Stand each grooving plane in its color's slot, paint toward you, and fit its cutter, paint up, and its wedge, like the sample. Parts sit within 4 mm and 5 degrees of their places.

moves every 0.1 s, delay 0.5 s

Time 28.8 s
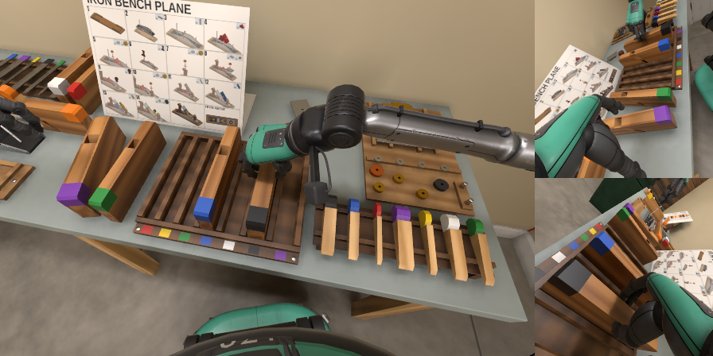C556 R501599317504598520402500518029t514524624i524568625m506569625r490543556l478542551e605551283 L386575314500600500412500452096t515512623i523395624m506394625r489456592l477450598e381558231

R500496500i500501500m500501500 L507505507500505500500t500496501i500504501m500505500
R500487499t500499500i500502500m500502500 L508507508500506500500t500495501m500501500
R500480499 L509507509501506500500t500488502i500505501m500503500r500500498l500499498
R500477499t500499500i500501500m500501500e501489504 L509507509500506500500t500498500i500502500m500504500r500500501l500499500
R505477502t500495500i500506500m500506500r500499502l500499501 L508506508500506500500t500501499i500503499
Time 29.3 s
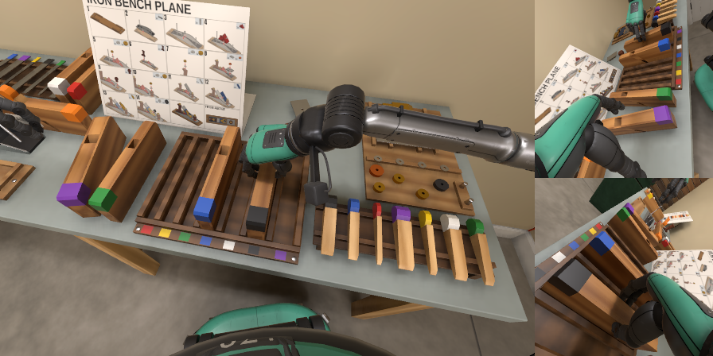C556 R501599317504598521402500518030t514524624i523568625m506569625r490543556l478542551e605551283 L387575314500600500412500452096t515512623i524395625m506394625r490460567l479462561e381558232

R513478504499500500500t500494500i500507500m500506500r500498506l501498505 L508506508500507500500i500501499m500504500r500500501
R526482508498500501500t501495500m500505500r500499504l500499504 L509506509501507500500t500496499i500503500m501504500
R540487512496500501500t501498500r500497504l500500504 L509506509500506500500t500499499i500504500m501504500
R550491516496500501500r500498504l501499504 L509506508500506501500t500497500i500504500m500504500
R553492517496501501500l501499504 L509506508500506501500t500496500i500504500m500505500
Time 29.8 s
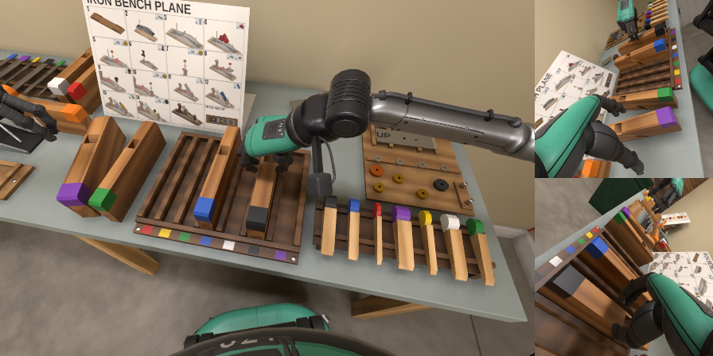C556 R501592317504598521402500518034t514522624i524571625m506571625r490543556l478542551e605549284 L390578318500600500408500461084t515500626i524403626m506400626r490459565l478461559e383560237

R553492517496501500500 L509506509500506500500i500504500m500505500
R552492517496500500500r500500502 L508507509500506500500t500496500i500504500m500505500
R552492517496500500500r500501501 L508507509500506500500t500496500i500504500m500505500
R552492517496500501500r500501501 L508508508501506500500i500504500m500505500
R553492516495500501500 L508508508501506500500t500496500i500504500m500505500
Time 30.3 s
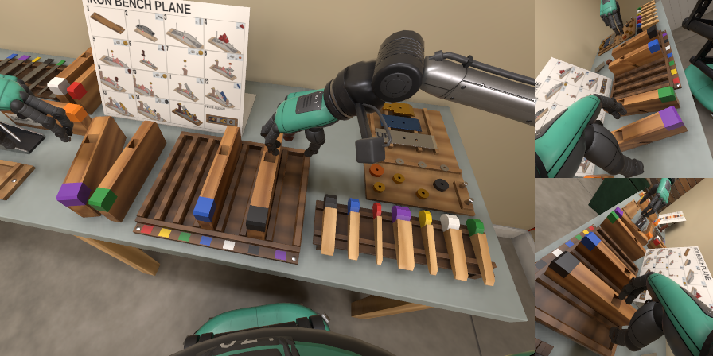C556 R515584322503599517402499518046t515516624i524577625m506577625r490540563l478540557e614541275 L394582322500600500404500472079t515500625i524408626m507407626r490459566l478461559e386561244

R553492517496501500500 L508509508500506500500i500504500m500505500e503495509
R552492517496501500500 L507510508500506500500t500496500i500504500m500504500e501493507
R552492517496500500500 L505513506500504500500t500496500i500504500
R552492516496500500500 L503513503500502500500t500496500
R551492516496500500500 Lt500496500
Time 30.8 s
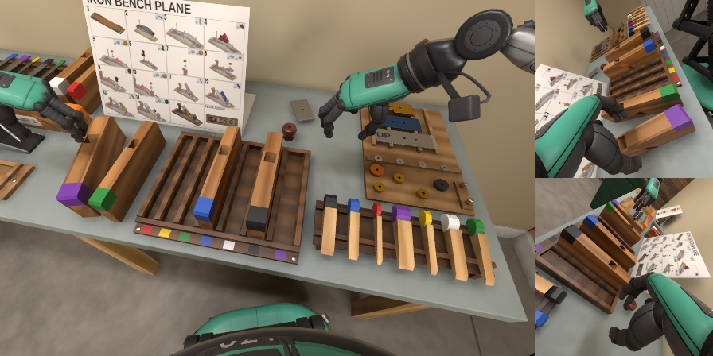C556 R542580330501599511402499519047t515516624i524577625m506577625r490540566l479539559e623534262 L399585327500600500402500482065t515494625i524414626m506415626r490459566l478461559e389561250

R545493514496500500500 Lt500494499i500504499m500504499
R535495511497500500500 Lt500499500i500501500m500501500
R522497507 L500500500i500499500
hold
Lm500499500
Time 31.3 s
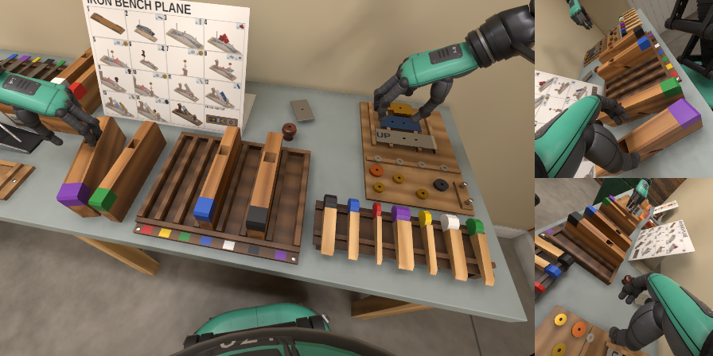C556 R568577339500600504402499519047t515516624i524577625m506577625r490540566l479539559e624532259 L402591330500600500400500491054t515488625i523420626m506420626r490459566l478461559e391560253

hold
hold
L499509500
L498518500
L498523499500499500500
